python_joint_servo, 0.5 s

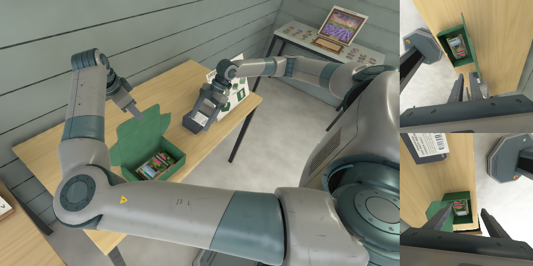R joints 56 48 -68 112 76 -69 -11, 558 -153 238, 9 44 -90, -94 35 7, 90. L joints 74 27 -65 77 94 -87 -58, 692 84 364, -9 -44 -89, 97 -25 3, 17. Torso joints 934. Base. Camera 252 479 910, 29 -62 -73, -82 -55 14
right.servo_j([0.970, 0.840, -1.194, 1.959, 1.333, -1.197, -0.194])
right.gripper.move(0.090)
left.servo_j([1.289, 0.475, -1.139, 1.345, 1.639, -1.527, -1.021])
left.gripper.move(0.017)
torso.move(0.934)
base.move(0.000, 0.000, 0.000)

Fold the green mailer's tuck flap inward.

right.servo_j([0.933, 0.740, -1.021, 1.423, 1.781, -1.118, -1.022])
right.gripper.move(0.073)
left.servo_j([1.191, 0.315, -1.026, 0.932, 1.753, -1.373, -1.224])
left.gripper.move(0.000)
base.move(0.000, 0.000, -0.001)
